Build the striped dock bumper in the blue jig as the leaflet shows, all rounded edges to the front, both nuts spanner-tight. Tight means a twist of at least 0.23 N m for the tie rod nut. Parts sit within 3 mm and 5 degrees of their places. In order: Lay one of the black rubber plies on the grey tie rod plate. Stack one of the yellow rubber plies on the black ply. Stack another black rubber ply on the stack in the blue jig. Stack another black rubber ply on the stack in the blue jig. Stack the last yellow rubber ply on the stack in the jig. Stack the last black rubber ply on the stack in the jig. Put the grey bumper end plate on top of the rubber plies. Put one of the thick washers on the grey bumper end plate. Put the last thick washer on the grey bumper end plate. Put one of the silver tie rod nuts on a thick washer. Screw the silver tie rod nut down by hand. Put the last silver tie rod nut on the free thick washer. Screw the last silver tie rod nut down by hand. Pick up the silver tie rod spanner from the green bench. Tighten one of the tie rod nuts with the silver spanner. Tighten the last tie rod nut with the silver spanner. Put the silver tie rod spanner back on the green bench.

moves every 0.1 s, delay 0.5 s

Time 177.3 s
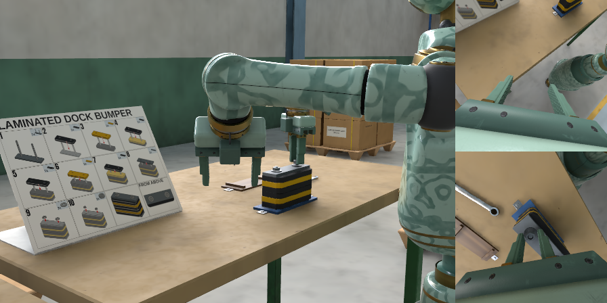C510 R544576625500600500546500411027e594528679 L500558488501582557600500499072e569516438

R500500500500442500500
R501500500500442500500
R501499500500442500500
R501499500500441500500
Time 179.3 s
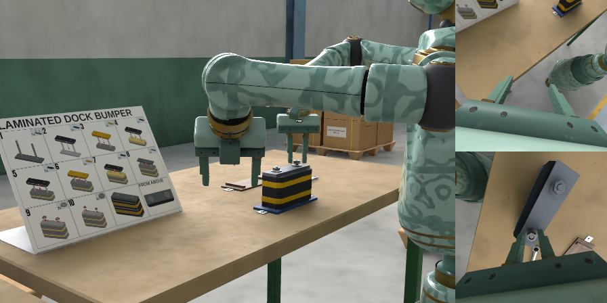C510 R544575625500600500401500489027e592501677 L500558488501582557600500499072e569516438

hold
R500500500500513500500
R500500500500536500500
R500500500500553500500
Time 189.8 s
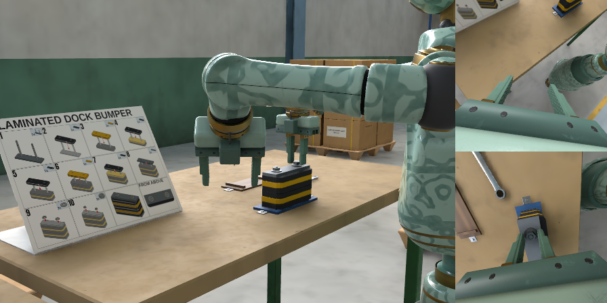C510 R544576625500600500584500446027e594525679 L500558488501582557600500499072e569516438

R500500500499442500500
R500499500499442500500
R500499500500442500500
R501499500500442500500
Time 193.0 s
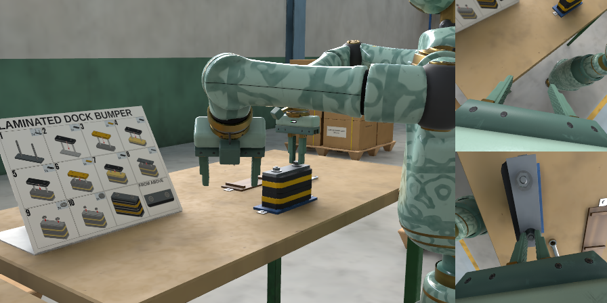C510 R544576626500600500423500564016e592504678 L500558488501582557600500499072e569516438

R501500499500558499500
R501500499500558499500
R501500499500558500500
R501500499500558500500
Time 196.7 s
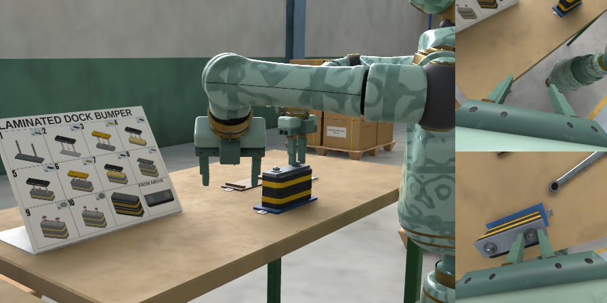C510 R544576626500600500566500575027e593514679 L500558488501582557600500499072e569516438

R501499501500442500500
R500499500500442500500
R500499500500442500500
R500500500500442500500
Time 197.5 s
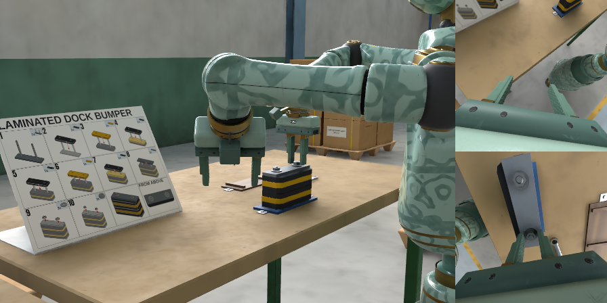C510 R544576626500600500414500551027e592504678 L500558488501582557600500499072e569516438

R500499500500466500500
R500499500500487500500
hold
R500499500500504500500
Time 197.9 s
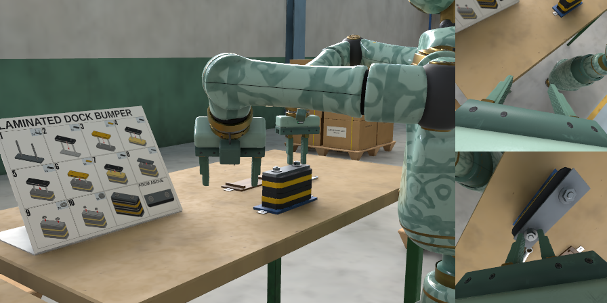C510 R544576626500600500405500467027e592500677 L500558488501582557600500499072e569516438

R500499500500523500500
R500499500500543500500
R500499500500552500500
R500499500500553500500
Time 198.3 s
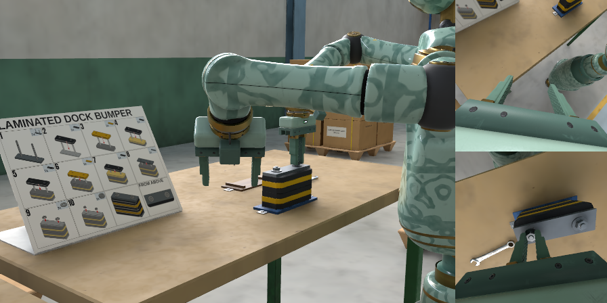C510 R544576625500600500435500424016e591498676 L500558488501582557600500499072e569516438

R500499500500553500500
R500499500500553500500
R501499500500554500500
R501499500500553500500
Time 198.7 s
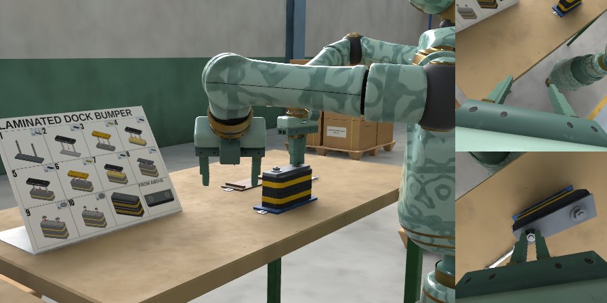C510 R544576625500600500414500449016e592499676 L500558488501582557600500499072e569516438

R501499500500553500500
R501499500500553500500
R501499500500553500500
R501499500500554500500
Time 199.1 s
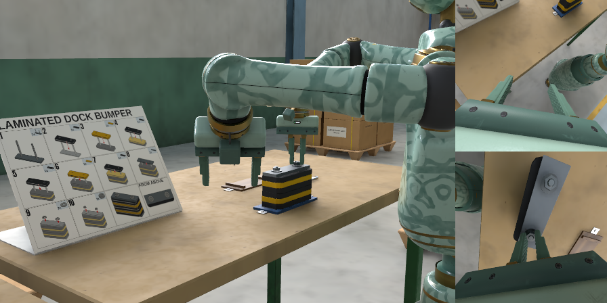C510 R544576625500600500403500526016e592503677 L500558488501582557600500499072e569516438

R501499500500554499500
R501499500500551499500
R501499499500541500500
R501499499500529500500
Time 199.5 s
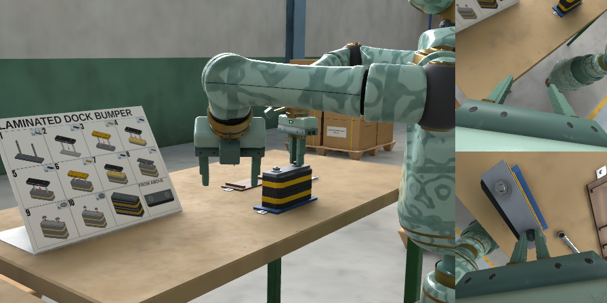C510 R544576626499600500451500587016e592507679 L500558488501582557600500499072e569516438

R501499499500519500500
R501499500500512500500
R500499500500495500500
hold
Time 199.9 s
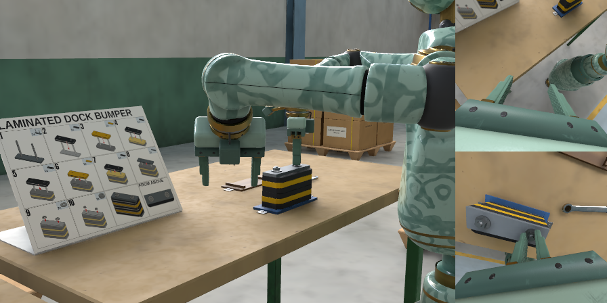C510 R544576626500600500526501596016e593511679 L500558488501582557600500499072e569516438

hold
hold
hold
R501499500500499500515
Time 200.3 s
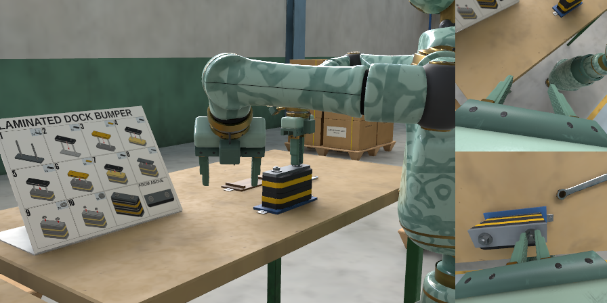C510 R544576626500600500555500584016e593513679 L500558488501582557600500499072e569516438

hold
hold
R500500500
R500497500
R501491500
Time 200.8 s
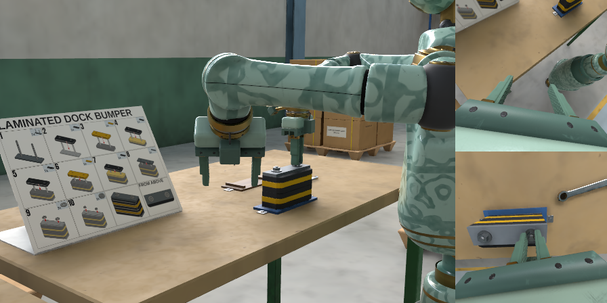C510 R544576626500600500549500587016e593512679 L500558488501582557600500499072e569516438

R502487505500505500500
R505488517501514500500
R508494529502523499500
R510504537503530499500
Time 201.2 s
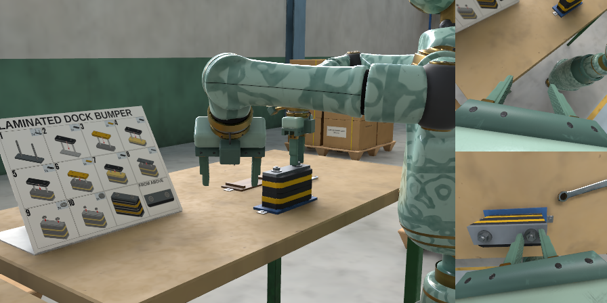C510 R544576626500600500548500588031e593512679 L500558488501582557600500499072e569516438

R511512541504534499500
R512515542504535500500
R512514542504535500500
R512514543504535500500
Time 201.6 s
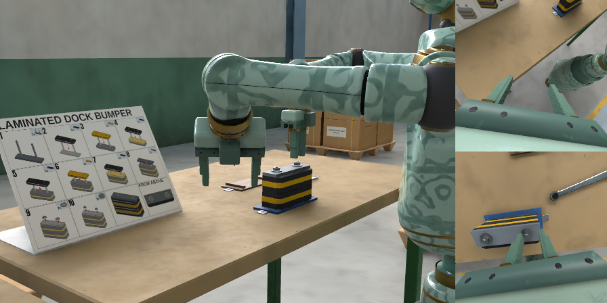C510 R546572630500600501560500580031e595510681 L500558488501582557600500499072e569516438

R511514542505534501503
R512514542505534501500
R512513541505533501500
R511512539505531502500
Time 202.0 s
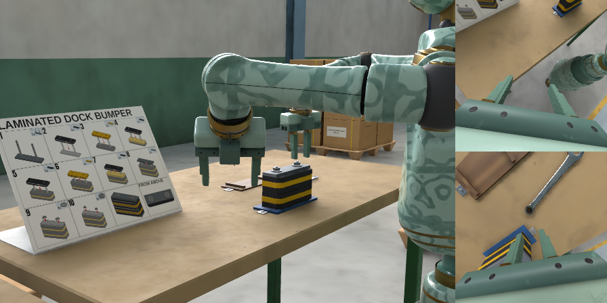C510 R550577648502600505591496541031e605513688 L500558488501582557600500499072e569516438

R508510532504526502500
R506507521503518501500
R503504512502510501500
hold
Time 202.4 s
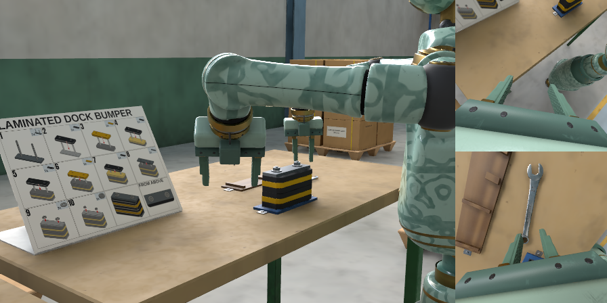C510 R554583666505599509599496490034e615517693 L500558488501582557600500499072e569516438

R501500501
hold
hold
R500504500
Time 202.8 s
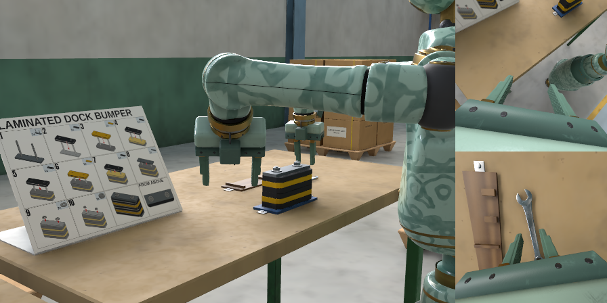C510 R557587678506599512590500457034e621520696 L500558488501582557600500499072e569516438

R500509499
R501518499
R501524500
R501524500
R501520499500499500500
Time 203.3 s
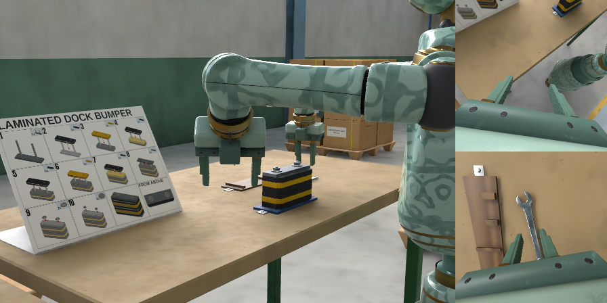C510 R557587679506599512590500456034e622520696 L500558488501582557600500499072e569516438

R501515499
R501510500
R500505500
hold
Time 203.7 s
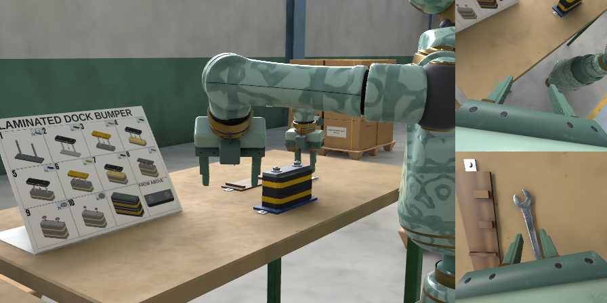C510 R558594679506599512590500456034e621524695 L500558488501582557600500499072e569516438

hold
hold
hold
R501499500500500500466
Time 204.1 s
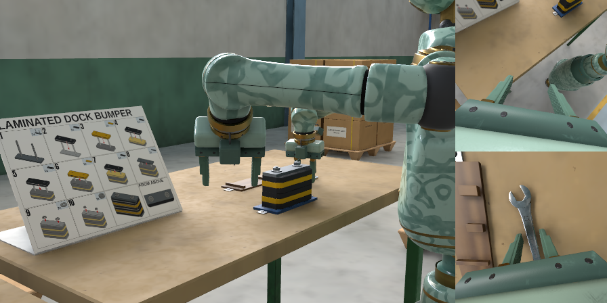C510 R558601679506599512590500457034e621527695 L500558488501582557600500499072e569516438

hold
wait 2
R500499500
R500493500
R500486499500499500500
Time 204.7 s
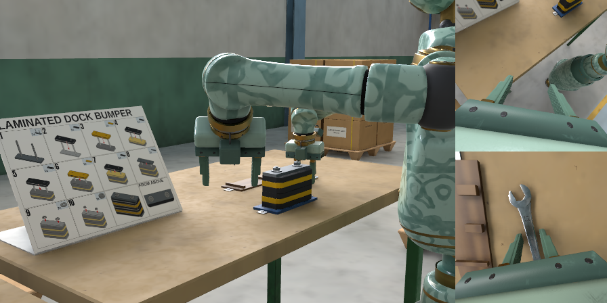C510 R558602679506599512590500457033e621527695 L500558488501582557600500499072e569516438

R501479495499492500500
R502476490498484499500
R502479485497476499500
R503484482496470499500
R504487481496467499500e503489502
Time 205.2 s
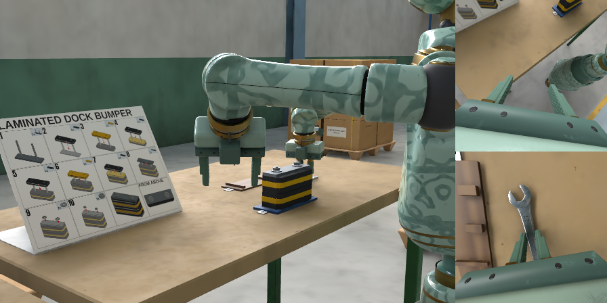C510 R558601679506599512590500457018e621527695 L500558488501582557600500499072e569516438

R505487480496466499500e501488501
R504486479497466500500e501489501
R504487480497466500500e501491501
R504487480497466500500e501491501
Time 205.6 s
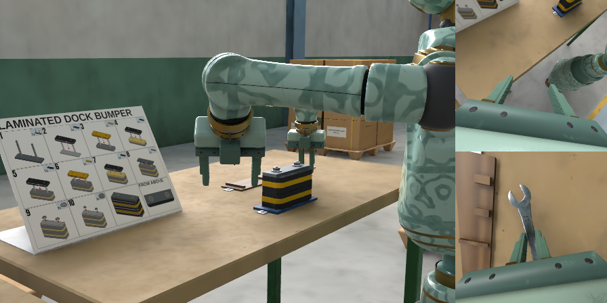C510 R558592675504599511598499478018e622522696 L500558488501582557600500499072e569516438

R504487480498466501500
R504486480498467501500
R504487480498467501500
R504487480498466502500
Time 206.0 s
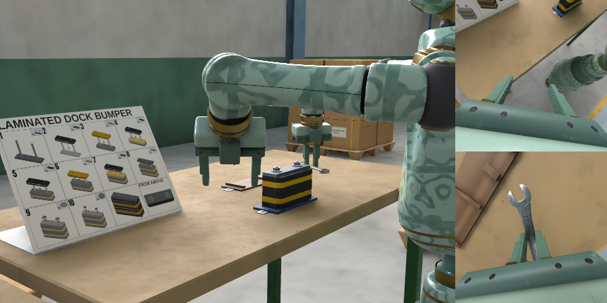C510 R560586667500600508596498528018e623517696 L500558488501582557600500499072e569516438

R503487480499466502500
R504487480500466502500
R504487480500466503500
R504487480500466503500
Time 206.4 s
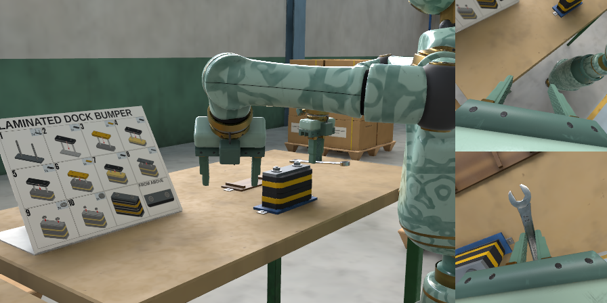C510 R562581658497600504570500572018e623514697 L500558488501582557600500499072e569517438

R504487481500467503500
R504489482500469503500
R503492483500473503500e495491497
R501499488500482502500
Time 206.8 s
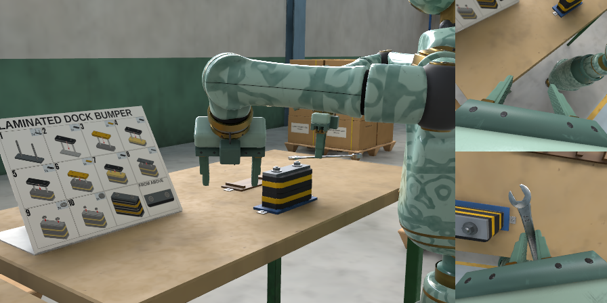C510 R563576649493600500525502597018e622510696 L500558488501582557600500499072e569517438

R499505493500490501500
R499505497
R500502499
hold
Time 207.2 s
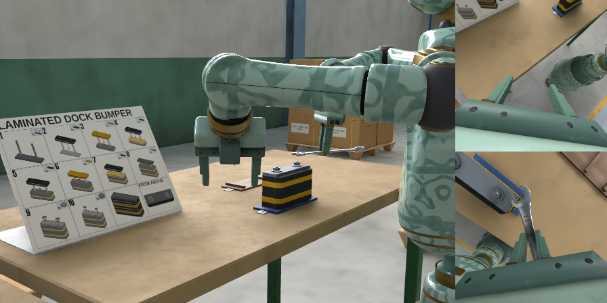C510 R565571641489599496476501597018e621507696 L500558488501582557600500499072e569517438

hold
hold
R501502501
R502504501500500501500
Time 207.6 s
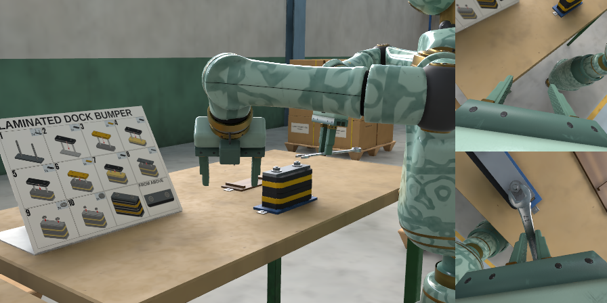C510 R565572638488599494459500591018e619506695 L500558488501582557600500499072e569517438

R502504501
R502504501
R501505500
R500504499
R500503499
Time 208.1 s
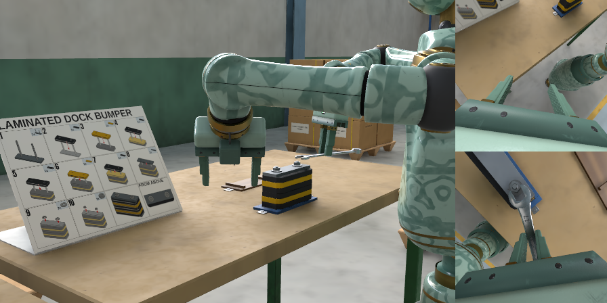C510 R565573638488599494459500591018e619507695 L500558488501582557600500499072e569517438

R499502499
hold
R499499498500501500500
R501499496500502500500
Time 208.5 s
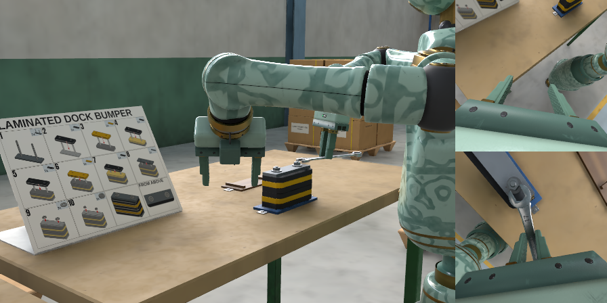C510 R566575638487599494459500591018e620508695 L500558488501582557600500499072e569517438

R502499495500503500500
R502499494500505500500
R501499493500505500500
R501500493500505500500
